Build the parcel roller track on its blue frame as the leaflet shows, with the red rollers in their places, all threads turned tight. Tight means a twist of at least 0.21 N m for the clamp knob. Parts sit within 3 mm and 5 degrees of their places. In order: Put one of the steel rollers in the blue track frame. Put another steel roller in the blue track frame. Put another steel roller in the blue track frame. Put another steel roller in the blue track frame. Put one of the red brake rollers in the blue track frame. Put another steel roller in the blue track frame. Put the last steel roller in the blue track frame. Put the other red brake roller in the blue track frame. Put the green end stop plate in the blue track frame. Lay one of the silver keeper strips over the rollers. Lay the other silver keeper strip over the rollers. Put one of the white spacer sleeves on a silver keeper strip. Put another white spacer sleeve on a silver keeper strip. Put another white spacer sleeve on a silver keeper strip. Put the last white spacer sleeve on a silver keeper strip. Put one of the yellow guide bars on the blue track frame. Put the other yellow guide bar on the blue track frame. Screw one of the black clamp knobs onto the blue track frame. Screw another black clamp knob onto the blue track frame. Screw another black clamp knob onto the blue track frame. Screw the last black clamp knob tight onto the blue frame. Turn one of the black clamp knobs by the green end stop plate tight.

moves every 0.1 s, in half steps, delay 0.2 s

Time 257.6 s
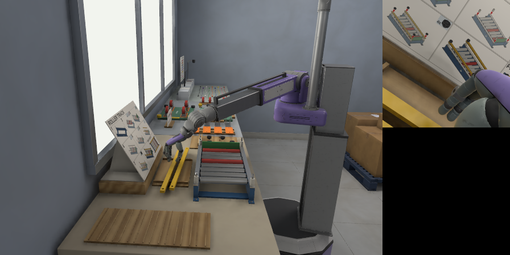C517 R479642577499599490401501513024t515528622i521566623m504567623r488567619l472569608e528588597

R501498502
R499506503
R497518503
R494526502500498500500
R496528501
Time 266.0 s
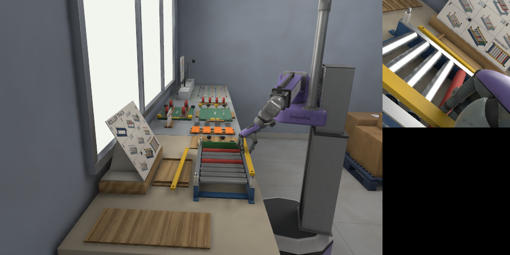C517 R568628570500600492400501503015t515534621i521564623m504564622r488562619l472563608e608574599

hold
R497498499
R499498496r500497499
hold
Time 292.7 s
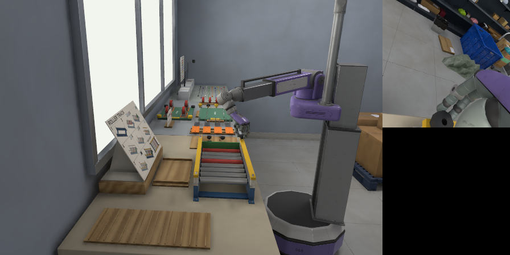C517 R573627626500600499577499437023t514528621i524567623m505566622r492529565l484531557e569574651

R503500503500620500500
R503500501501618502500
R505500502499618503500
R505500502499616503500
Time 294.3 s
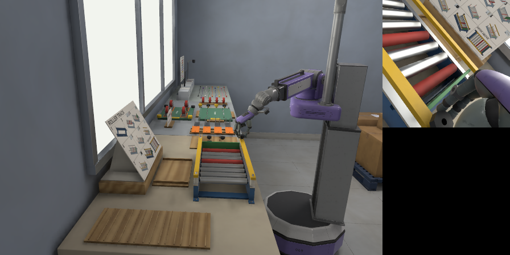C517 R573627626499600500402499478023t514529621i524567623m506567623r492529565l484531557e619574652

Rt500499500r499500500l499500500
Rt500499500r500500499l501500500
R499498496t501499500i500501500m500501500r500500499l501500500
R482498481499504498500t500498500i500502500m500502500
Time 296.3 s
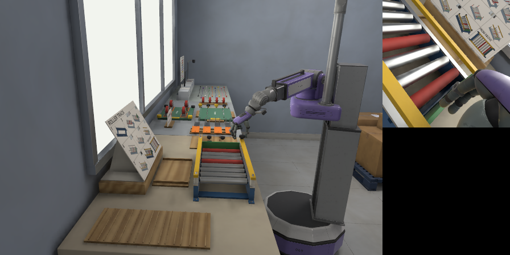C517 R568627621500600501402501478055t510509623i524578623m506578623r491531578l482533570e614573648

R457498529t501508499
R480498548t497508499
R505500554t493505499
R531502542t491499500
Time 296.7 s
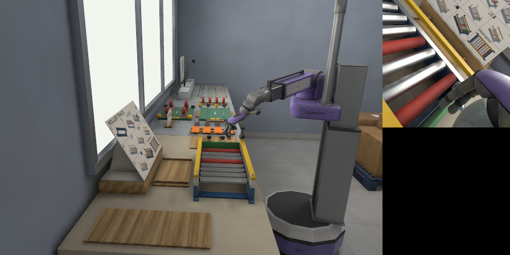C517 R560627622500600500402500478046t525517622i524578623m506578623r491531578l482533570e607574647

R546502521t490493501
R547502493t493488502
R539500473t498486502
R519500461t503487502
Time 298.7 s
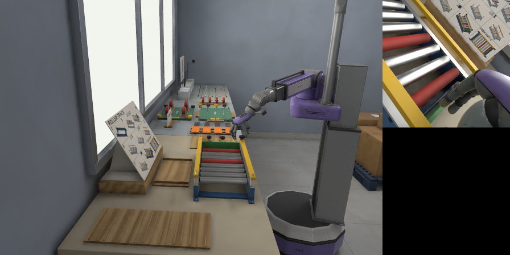C517 R568628621500600500402500478055t509508622i524578623m506578623r491531578l482533570e614574648

R457498529t502508498
R479498546t497506499
R505498554t495503500
R531500542t493499501
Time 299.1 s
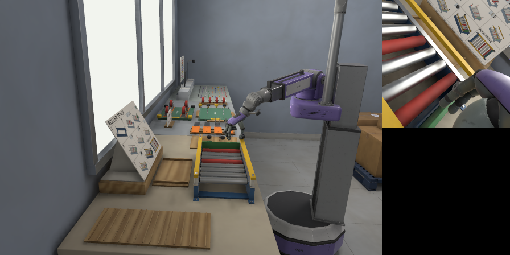C517 R560628622500600500402500478046t525517620i524578623m506578623r491531578l482533570e606574647

R548502520t491493501
R549502494t492489502
R541502474t495483503
R521502460t502481504
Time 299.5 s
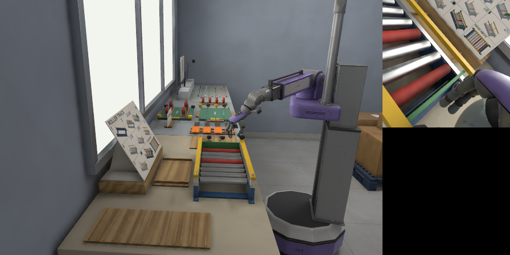C517 R565627628500600500402500478031t514532617i524578623m506578623r491531578l482533570e610574653

R507504455t508479505
R494504462t513480505
R491506469t521483505
R503506473t528487505
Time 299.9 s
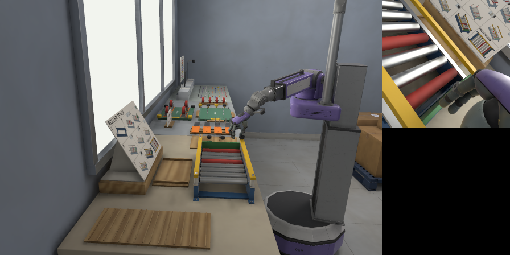C517 R567627623500600501403500477039t492524615i524578623m506578623r491531578l482533570e613574649

R521506477t534493505
R541506508t539496505
R551506539
R539508537t538491506
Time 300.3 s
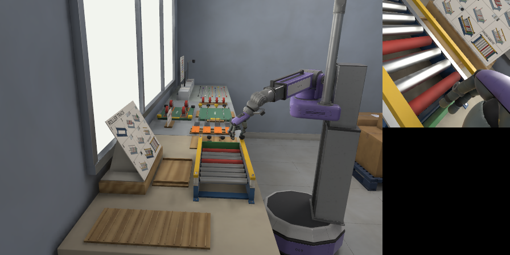C517 R567627620500600502403501475046t486518613i524578623m506578623r491531578l482533570e611574646

Rt529491502
R502500506t499501502
Rt490505503
Rt487506502
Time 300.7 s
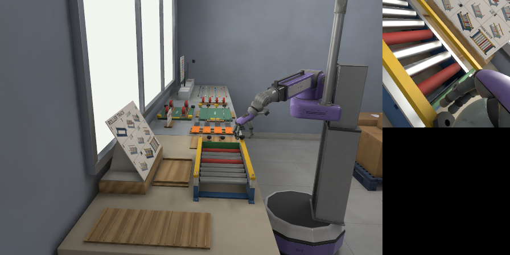C517 R573629625500600500403500477052t529511619i524578623m506578623r491531578l482533570e618575651

hold
hold
R501498504t499500500
hold
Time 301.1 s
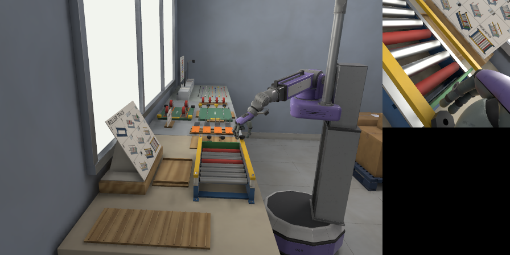C517 R573628625500600500402500478046t516517622i524578623m506578623r491531578l482533570e618575652

hold
R499498503
hold
hold
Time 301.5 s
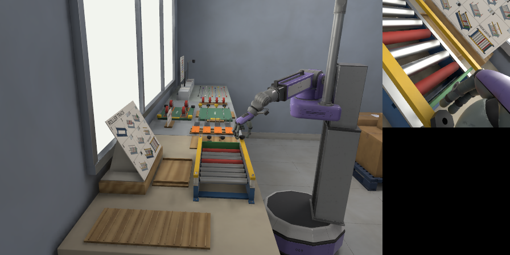C517 R573628626500600500402500478046t515517622i524578623m506578623r491531578l482533570e618574652

Rt500502500i500496500m500496500
Rt500504500i500495500m500495500
Ri500495500m500495500
Rt500504500i500494500m500495500
Rt500503500i500494500m500495500
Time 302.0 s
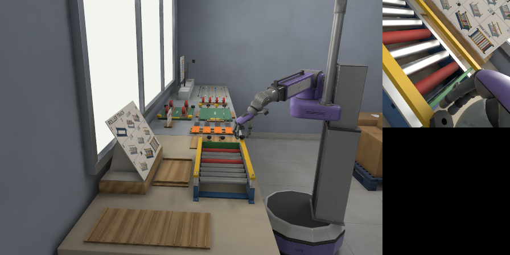C517 R573628626500600500402500478042t515519622i524575623m506575623r491531578l482533570e618574652

Rt500503500i500494500m500495500
Rt500504500i500494500m500495500
Rt500504500i500499500m500495500
R501500502t500504500m500495500
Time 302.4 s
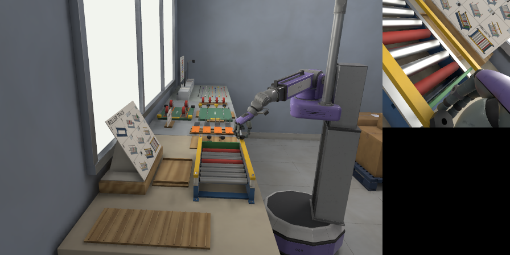C517 R573628626500600500402500478031t515523622i524569623m506569623r491531578l482533570e618574652

Rt500504500m500500499
Rt500505499i499492499m500496499
Rt501516495i499486497m500490496r500499496l501499498
Rt502525490i498482495m500485494l501499496
R501498502t503527489i497482496m499484494r500499496l502499496
Rt503528488i497482495m499484493r500499496l502499496
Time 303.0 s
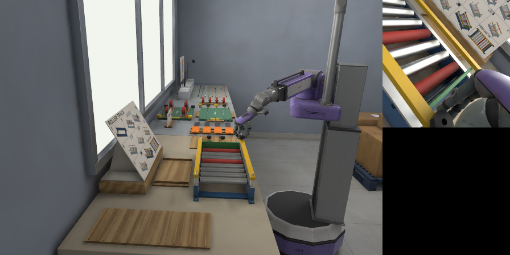C517 R572628626500600500402500478024t515527622i524566623m506566623r491531578l482532570e618575652

R501498502500520500500t502525490i497484496m499486494r500499496l501500496
R501498502500554500500t502519493i498487497m500489496r500499496l501499496
R501498502500582500500r500499496l501499496
R501498502500594500500t505521492m500488495r500499496l501500496
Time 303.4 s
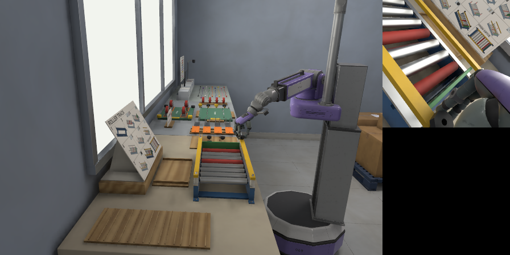C517 R572628626500600500402500482023t515528622i524565623m506565623r492530573l484531564e618575651

R501498502502584499500t509524491i497485496m499486494r500499496l500500497
R502498499503562501500t511526489i496484495m499486494r500499496
R502498499502538499500t515527489i496484496r500500496l500500498
R503496501500518500500t517527489r500500496
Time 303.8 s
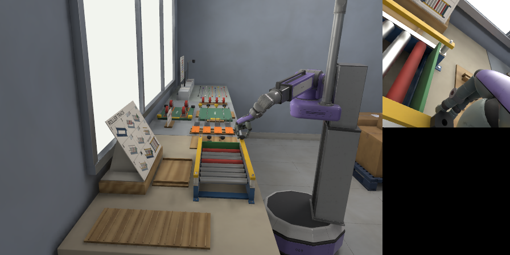C517 R572629626500600500408500539020t507529621i525563623m506564622r492529569l484531559e617575637

Rm499485494l500501499
Rt518528488i497484495r500500497
hold
Rt514522492i497488497m500489496
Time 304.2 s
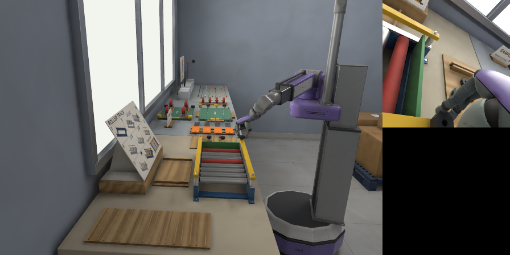C517 R572629626500600500415500553020t506529621i524563623m506564622r492528565l483531556e615575633

R500496500500498500500t505507498i499496499m500496498r500501500
R500496500500494500500t499499500i499500500m501500500r500500501
Rt500499500m500501500
Rt501499500i499500500
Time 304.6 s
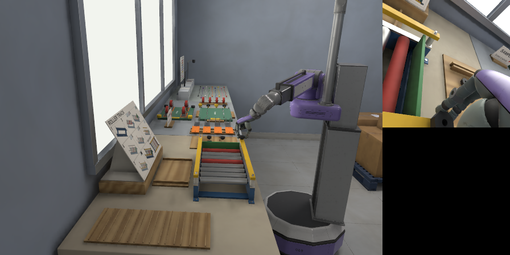C517 R572628626500600500415500553020t507529621i525564623m505565623r492528565l483531556e615575633

Rt501499500i500501500m500501500
Rt501497500i500502500m500502499
Rt504494500i500508499m500507499r500500503l500500502
Rt506492501i499511500m500510500r500501506l500499506
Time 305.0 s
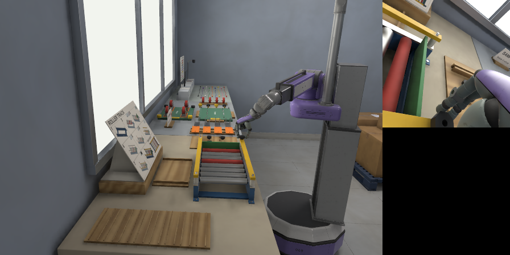C517 R572628625500600500414500551025t506526621i524566623m506567623r492528566l483531556e616575633

Rt506494501l499500510
Rt505497501m501504500r499502508l499501507
Ri500501500r499501503l500500503
R501488504r500501503l500500504
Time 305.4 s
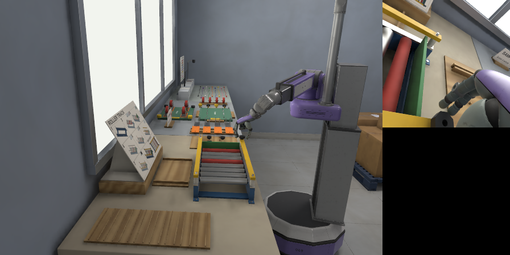C517 R572628625500600500414500551043t512519622i524576623m506576623r492529572l483531564e616575633

R501468504t501500500r500501503l500501505
R497452516500488500500l500502504
R492446535500470500500l500501502
R487464556500452500500l500501502
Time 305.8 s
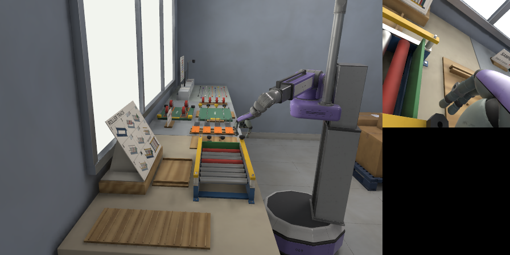C517 R572624626500600500414500550043t514518622i524577623m507577623r492531577l482531569e616573633

R484492570500440500500
R477518577500432500500l500500501
R470526573500430500500
R463526572500428500500
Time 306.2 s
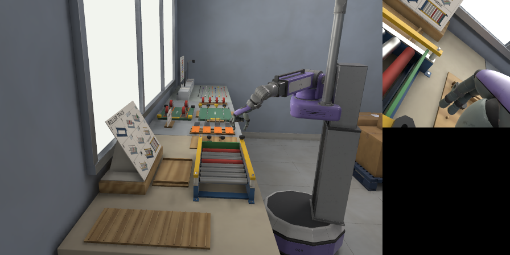C517 R570620637500600501402500518043t515519622i524577623m507577623r491531578l482532570e617567649

R459526573500428500500
R464526580498430501500
R475526586498430501500
R491528591498430501500
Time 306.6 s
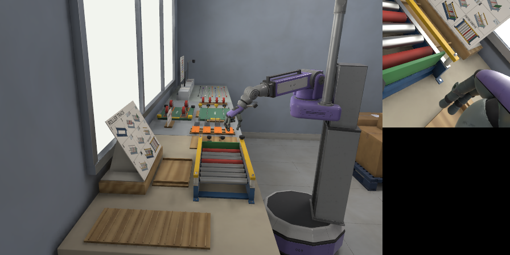C517 R562625651501600501405501468043t515519622i524577623m507577623r491531578l482532570e611571672

R502526591498430501500
R503524588498430501500
R493524584500430500500
R484526583500428500500
